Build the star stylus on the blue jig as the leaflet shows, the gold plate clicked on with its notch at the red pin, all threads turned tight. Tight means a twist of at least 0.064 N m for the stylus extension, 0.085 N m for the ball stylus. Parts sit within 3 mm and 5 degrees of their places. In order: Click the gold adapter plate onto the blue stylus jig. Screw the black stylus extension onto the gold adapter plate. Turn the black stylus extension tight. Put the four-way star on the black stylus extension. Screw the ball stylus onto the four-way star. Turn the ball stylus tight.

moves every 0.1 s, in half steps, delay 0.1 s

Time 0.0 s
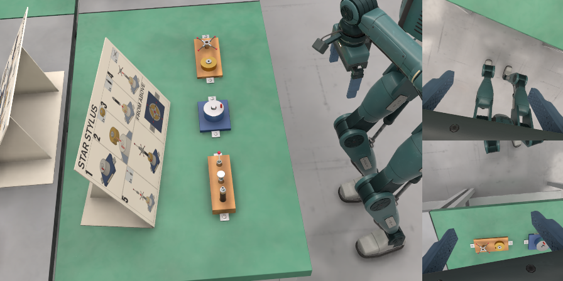C553 R557747574500600500521500402110e578705644 L573751487500600500477500597110e618708428

hold
B504501498
B514505493
B528510486
B542514480
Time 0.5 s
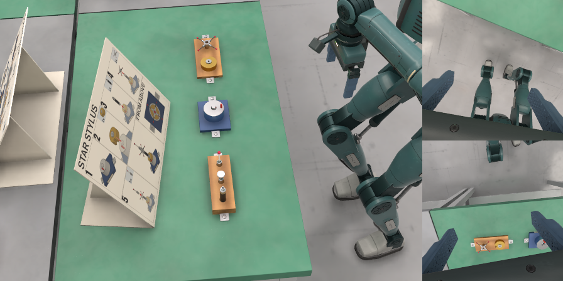C553 R553747573499600500519500402110e574705642 L567751485499600500479500598110e611708426

B551516475
B556517472
B556518472
B552517474
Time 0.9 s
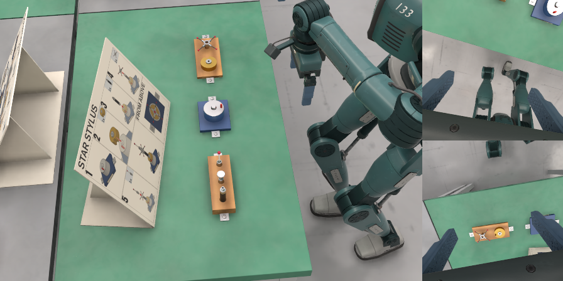C553 R533747569500600500511500401110e561705637 L540751481500600500487500599110e580708418

B544514478
B533510483
B520507490
hold
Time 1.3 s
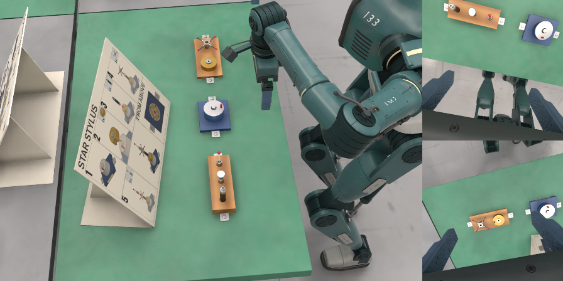C553 R520747567500600500506500400110e552705634 L523751479500600500492500600110e559708414

hold
hold
hold
hold
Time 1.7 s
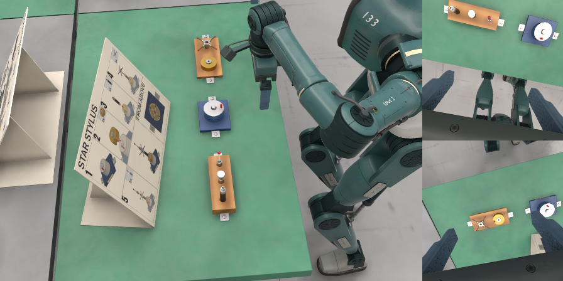C553 R521747567500600500506500400110e552705634 L524751479500600500492500600110e559708414

hold
hold
hold
hold
R487526499500506500460 L489524480500490500460
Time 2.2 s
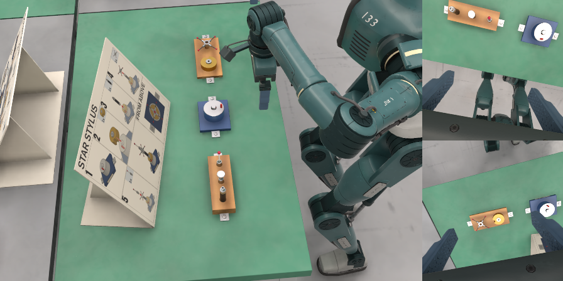C553 R521747567500600500506500400110e552705634 L523751479500600500492500600110e559708414

R472554499500512500460 L477548459500480500460
R462576496501516498460 L467566446501472498460
R456584496500518500500 L463572440500468500460
R455588498500520500500e478528490 L462574437500468500460
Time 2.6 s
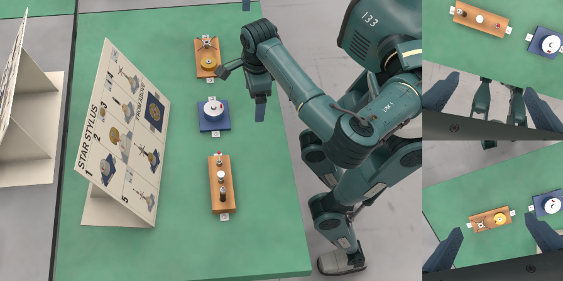C553 R515760567501600500497500400083e548711633 L518762470500600500476500597087e562715409

R455588498499520502500e478524486 L462574437500468500460
R456588496499520502500 L462576437499468502461
R455590498499520502500 L463576436499466502500
R453588497500520500500 L462574437500468500500e506522492
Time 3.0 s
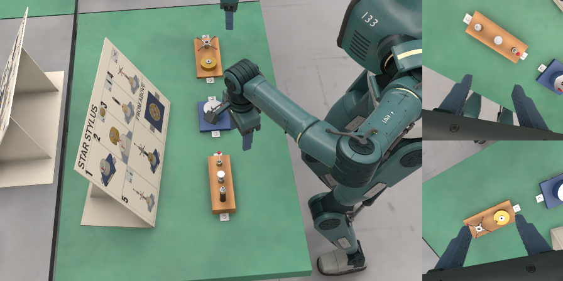C553 R505779567500600500482500402065e542718629 L510778456500600500453500588051e564723405

R454588495500520500500 L462574437500468500500e502522495
R456588496499520502500 L466566443499472502500
R455586498499518502500 L474556456499468502500
R460578497499516502500 L484530476499440502500
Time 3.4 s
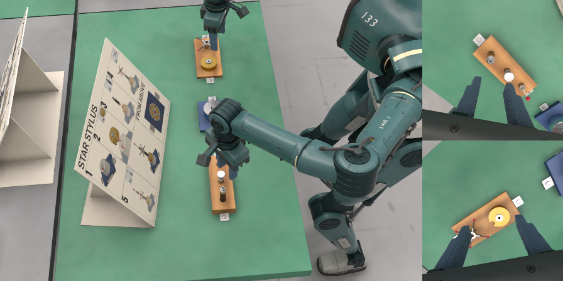C553 R495798566501600501467501405065e536726624 L502794443500600500434500575034e564728404

R469562497499514502500 L494510493500416500500
R483534499 L498500499500438500500
R494510499
R500500500500500500500 L502498501
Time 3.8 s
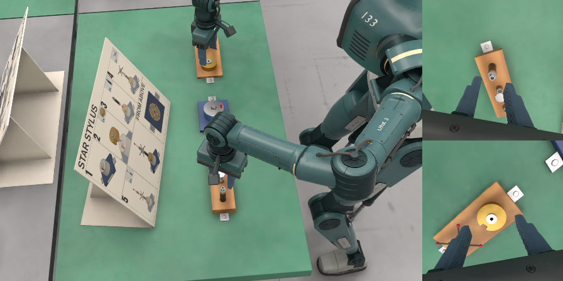C553 R490809566500600500460500408065e534731621 L500796441500600500408500539034e564729404

L502498501500500500500
R500500500
hold
L500500500500494500500
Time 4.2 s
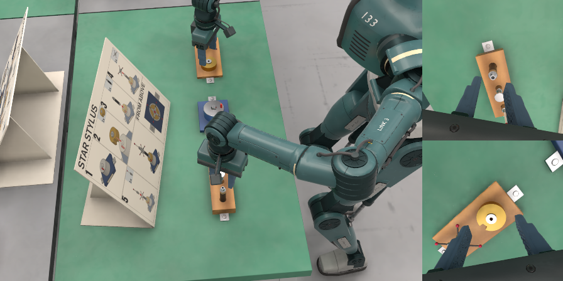C553 R490809566500600500460500408065e534731621 L501796441500600500408500539034e564729404

R502508501 L500500500500454500500
R501518503 L500500500500412500500e499490502
R501528503 L500500500500392500500
R502532501e496508494 L499500502500388500500
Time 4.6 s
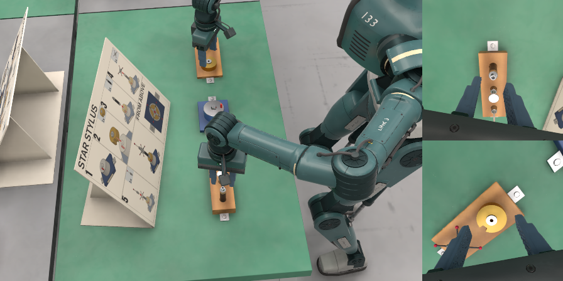C553 R490812566500600500460501408065e534733621 L500796441500600500400500496034e564728404

R502528501 L500502500498388499500
R500522500 L500500500498390499500
R500518500 L500500500500388500500
R500514500 L500500500500396500500
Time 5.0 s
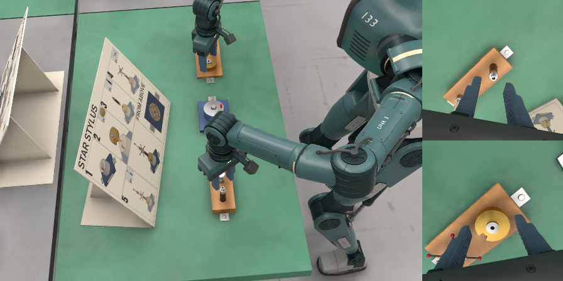C553 R490818566500600500460501408065e533734620 L500796441500600500436500423034e564728404

R500508500 L501500498500434500500
hold
hold
R500500500500500500460 L500500500500500500500
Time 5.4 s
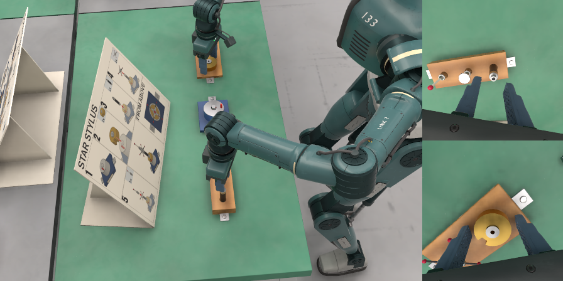C553 R490819566500600500460501408065e533735619 L500796441500600500471500404034e564728404

R500500500500502500460
R500500500500502500460
R500500500500500500460
R500500500500500500490
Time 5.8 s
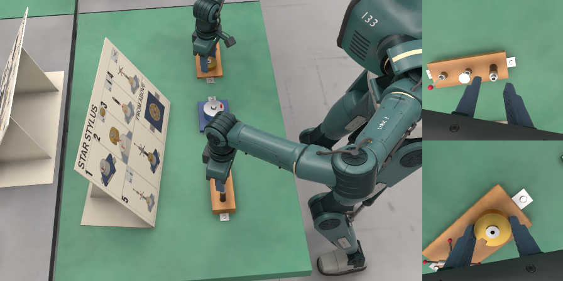C553 R490819566500600500459501409049e533735619 L500796441500600500471500404034e564728404

R500500500500500500490
R500500500500500500490
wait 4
R500466500500506500500 L500500500500460500500e499492502
R500434496502514501500 L500500500500420500500
R503430469500524500500 L500498500500406500500
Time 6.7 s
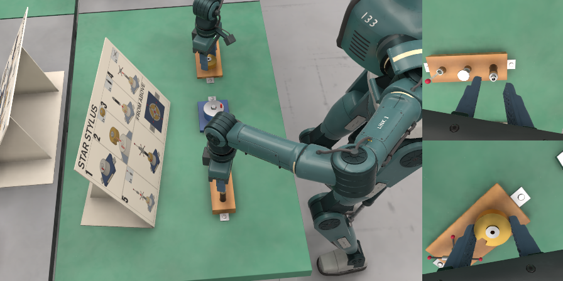C553 R490812566500600501455501411049e534731620 L500796441500600500500500400034e564727404

R507448440500532500500 L500500500500404500500
R508468412500536500500 L500502500500402500500
R510486397500534500500 L500502500500404500500e499492502
R511494391500534500500 L500500500500404500500
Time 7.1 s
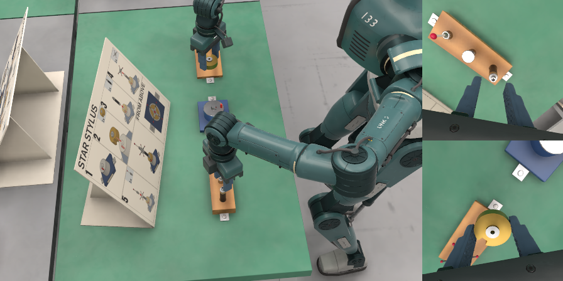C553 R491805549500600501434500425049e529728609 L501796441500600500566500425034e564726404

R511496391500534500500e474496410 L500498500500410500500
R510496393500534500500e479498408 L500500500500444500500
R509494395500532500500e487498407 L500500500500480500500
R510496404498530499500e492506418
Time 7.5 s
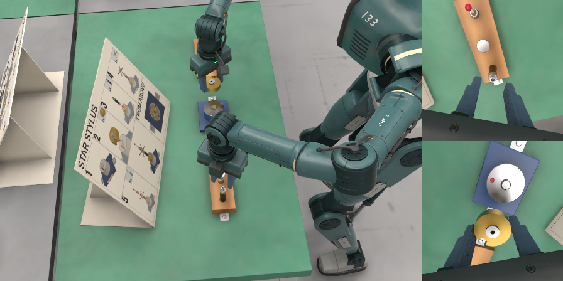C553 R493804523500600501416501446049e524728589 L500796441500600500591500459034e564725404

R507494420499530502500e499504434
R505496454499552502500e501496459
R500498485499578502500
R497500501500592500500
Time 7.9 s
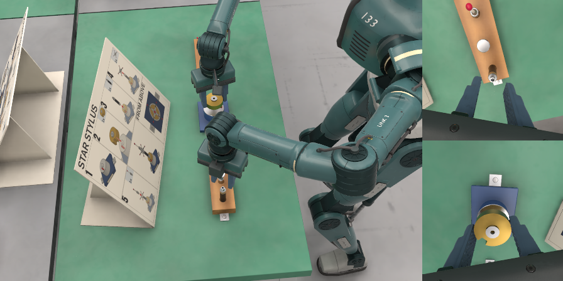C553 R494803514500600501402500480049e524728579 L500796441500600500591500459034e564726404

R499500502500594500500 L500500500
R500500500500594500500
R500500500500586500500
R500500500500554500500
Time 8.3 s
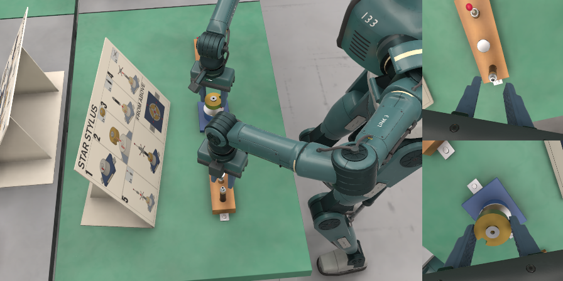C553 R494803514500600500412500547049e524727579 L500796441500600500591500459034e564726404

hold
hold
hold
R500520509500504500500 L499518497
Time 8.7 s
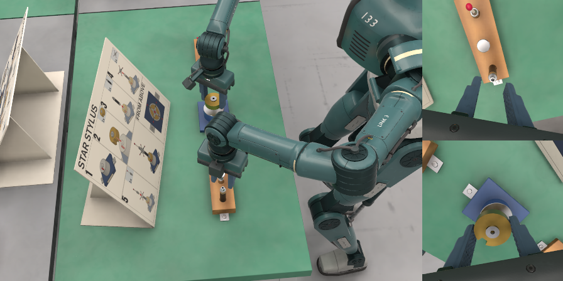C553 R494803514500600500416500554049e524726579 L500796441500600500591500459034e564726404

R500540515500506500500 L500538496
R499540513500504500500 L499552497
R498526504 L500554500
R500516500 L500542500
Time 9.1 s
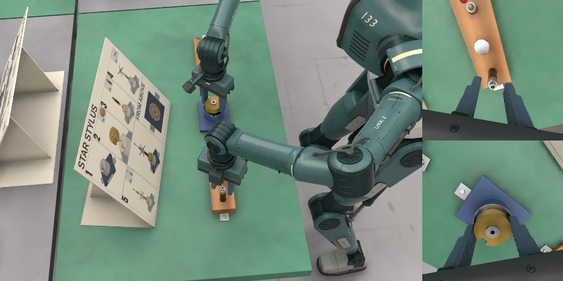C553 R494811517500600500418500557049e523730580 L500806441500600500591500459034e563730405

R500514500 L500528500500500500478
R500516500500500500500 L500516500
R500520500
R500526500
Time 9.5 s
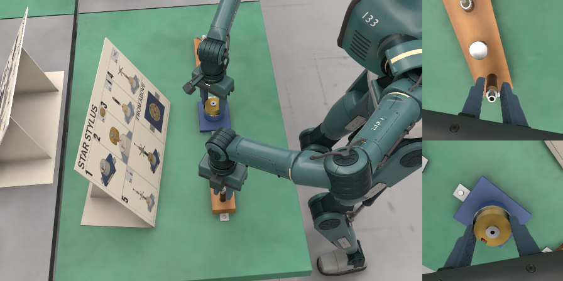C553 R494811516499600500418499557049e523730580 L501810441500600500591500459016e562731405

R500530500
hold
R500526500 L498502499500500500496
R500518500
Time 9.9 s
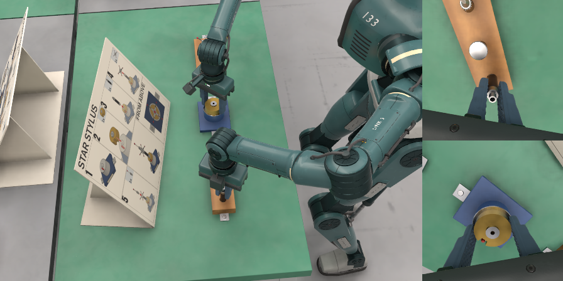C553 R494811516499600500418499557049e523731579 L501810441499600500591501459015e562731405

R500510500
R500500500
R500494500 L498500499
R500492500
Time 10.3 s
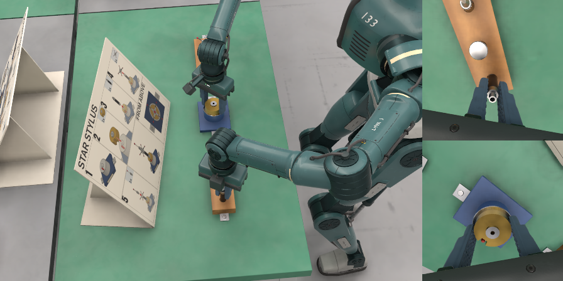C553 R494811516500600500418500557049e523731580 L500810441500600500591500459015e562731405

hold
hold
R500492500500500500517
hold
hold
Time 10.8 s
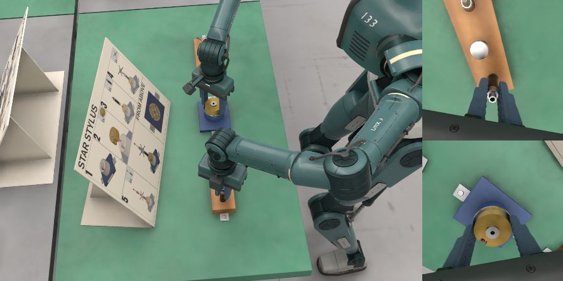C553 R493810516499600500418499557060e523730580 L500810441500600500591500459015e562731405

hold
hold
hold
R502494501497498503500 L500488500
R502478501488496508500 L500466500
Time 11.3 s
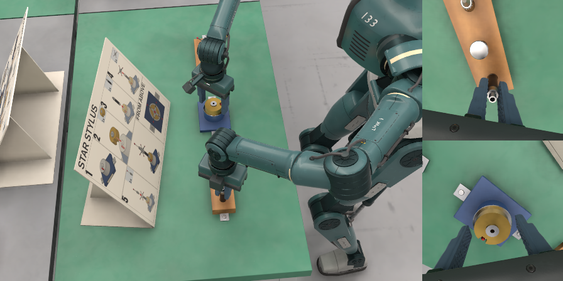C553 R494810516499600500418499557066e523730581 L500810441500600500591500459015e562731405

R500470500479492513500 L498440499500496500500
R501476503474488515500 L498422499498490499500e510464498
R500486504471488516500 L500422511499486497500
R500490504469488517500 L498430530501486498500
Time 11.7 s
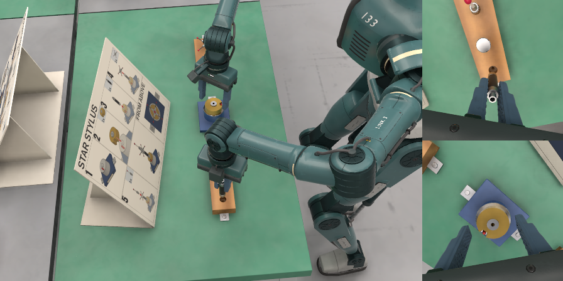C553 R494805517490598484414500551066e525727593 L500796441500600500593500463015e564725405

R500492504467488516500 L494450552500484500500
R501494507468488514500 L492476573500484500500
R500496509468488514460e518514563 L492494584500486500500
R499496508468486514500e520520559 L492500584500486500500
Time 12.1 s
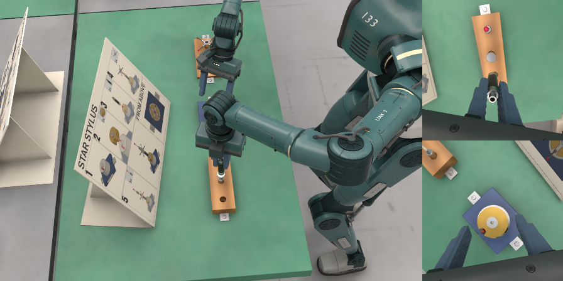C553 R494804518481590460410500543066e528729608 L499787453500600500597500474015e557721411

R499496506468488514500 L493500584500486500500
R501496507467488511500 L493500586500486500500
R502498510465486511500 L491502586500486500500
R500498509465486511500 L491502586502486501500e461488555
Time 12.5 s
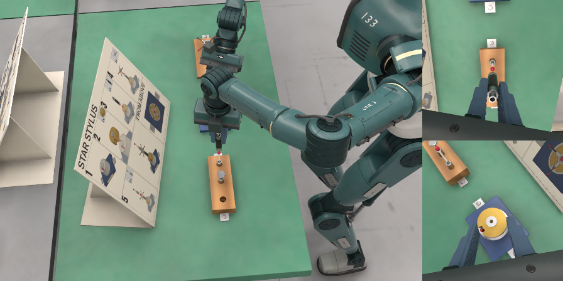C553 R494803520477572435405500532027e533737620 L497787474500600499599500486015e548720421

R499498508466488509500 L491502586502486501500e462492557
R499498508466488509500 L492504584500486500500e463498560
R499498508466488509500 L493512584500488500500e466502562
R499498508466488509500 L492514584500488500500
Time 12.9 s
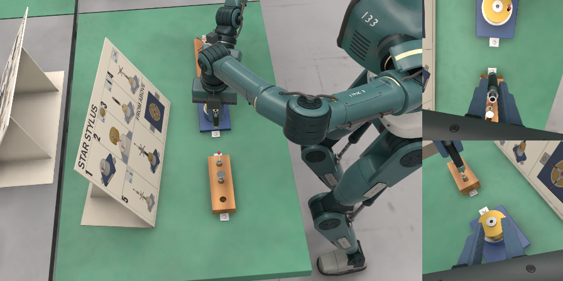C553 R494803522480555419403500525026e541752629 L496788491500600500600500495015e540719435

R500498511464488508500 L492516584500486500500
R500496511464488508500 L492514584502486501500
R500498511464488506500 L492514577502486501500
R499498508469488506500 L495512566500490500500
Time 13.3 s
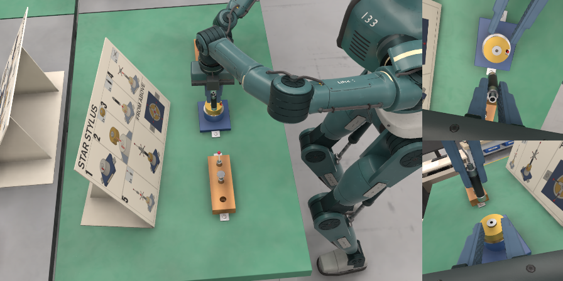C553 R494802524485531406401500516026e553773629 L494792509500600500600500506015e534721450

R498498504477492503500 L496508544500494500500
R500498500488498501500 L498504519
R503500499497500501500
R500500500
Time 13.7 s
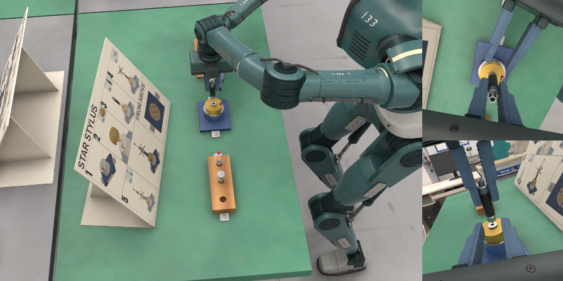C553 R494802525489517402401500511026e555779627 L493793517500600500600500510015e533722455

hold
R499504487 L502502496499498502500
R500508465502500501500 L503506488499496502500
R500516454 L502508486
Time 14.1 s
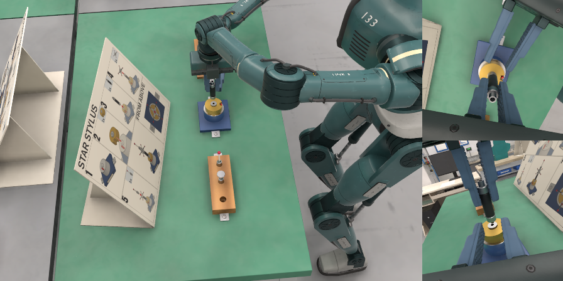C553 R494803523489518402401500511026e554780625 L494794516500600500599500511015e533722454

R501524459 L501508492
R501524472 L501508498
R501522487 L500508500
R502518496 L500508500
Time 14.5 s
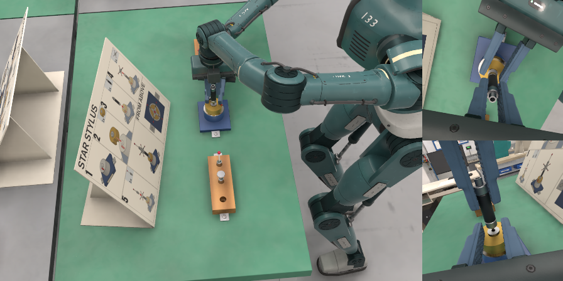C553 R494806515489518402401499511026e553783620 L494795514500600500599500511015e533723453

R500518500 L498510499
L498508499
hold
hold
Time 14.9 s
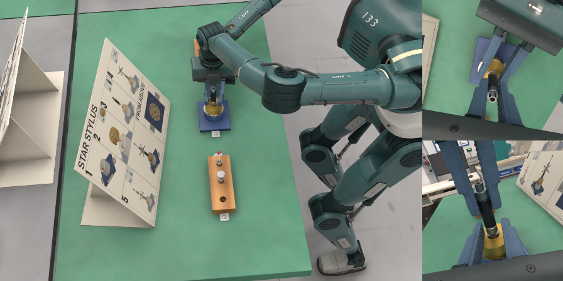C553 R494807515489516402401499511026e553784619 L494796514499600500599501511015e533724453

L500504500500544500500
L500504500500590500500
L500504500500608500500
L498504499500610500500
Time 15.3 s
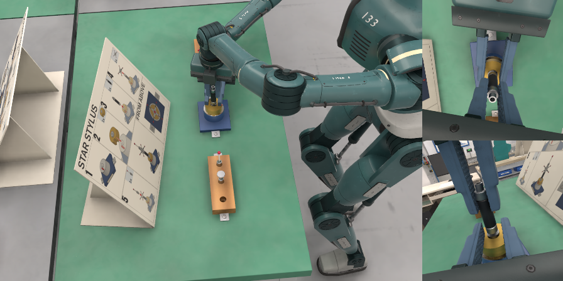C553 R494807515489516402401499511026e553784619 L494796514499600500592501460015e533725453

L498504499500610500500
L498504499500610500500
L498504499500610500500
L498504499500612500500
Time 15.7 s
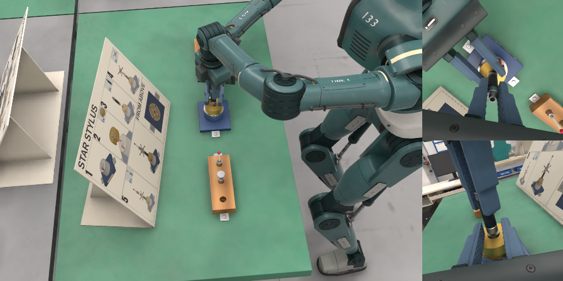C553 R494807515489516402401499511026e553784619 L494797514500600500534500406015e533728452

L498504499500610500500
L498504499500610500500
L497504501500610500500e500502500
L497504501500610500500
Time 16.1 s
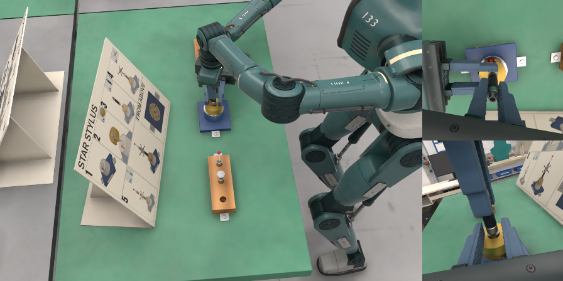C553 R494807515489516402401499511026e553784619 L494797514500600500455500411015e533729452

L499504502500612500500
L499504502500612500500
L499504502500610500500
L499504502500610500500
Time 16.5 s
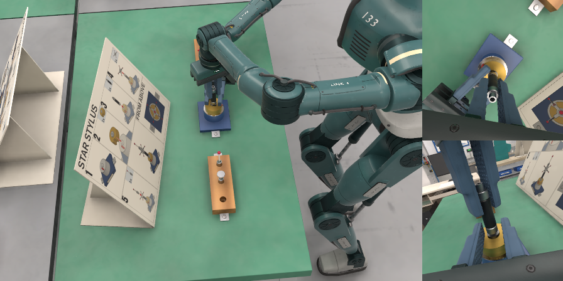C553 R494807515489516402401499511026e553784619 L494797514500600500404500472015e533730451

L499504502500612500500
L499504502500610500500
L499502502500610500500
L499502502500610500500
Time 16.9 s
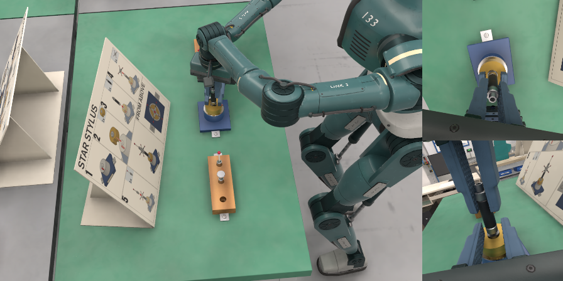C553 R494807515489516402401499511026e553784619 L494797514500600500414500551015e533732451

L499502502500610500500
L499502502500610500500
L499502502500610500500e499500502
L499502502500610500500
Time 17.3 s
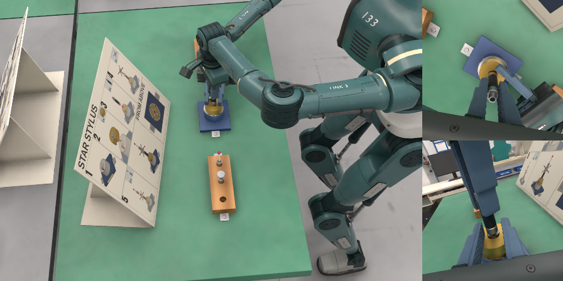C553 R494807515489516402401499511026e553784619 L494797514500600500478500598015e533733451

L500502500500610500500
L500502500500610500500
L500502500500610500500
L500502500500602500500
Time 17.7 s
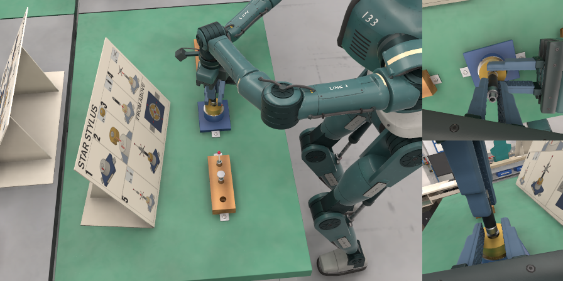C553 R494807515489516402401499511026e553784619 L494797514500600500557500582015e533733451

L500502500500564500500
hold
hold
hold
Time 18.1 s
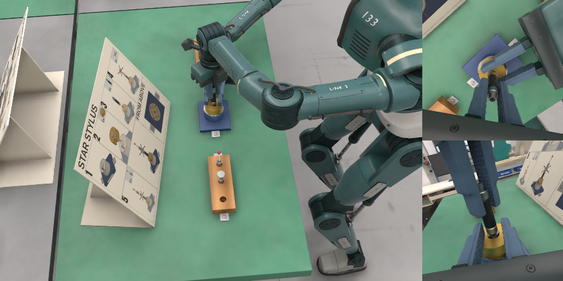C553 R494807515489516402401499511026e553784619 L494797514500600500578500563015e533734451

L500502500500500500510
L500502500500500500509
hold
hold
L498502499500474500500
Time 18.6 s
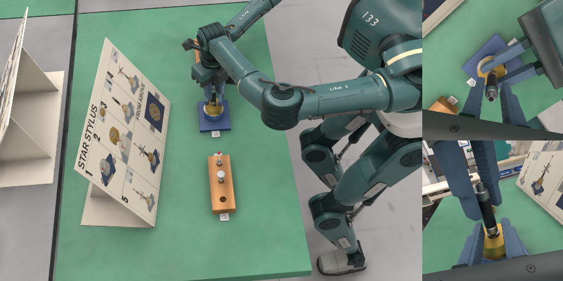C553 R494807515489516402401499511026e553784619 L494797514500600500578500563024e533734451

L498502499500430500500
L498500499500398500500
L497500501500390500500e501488503
Re498496505 L497500501500388500500
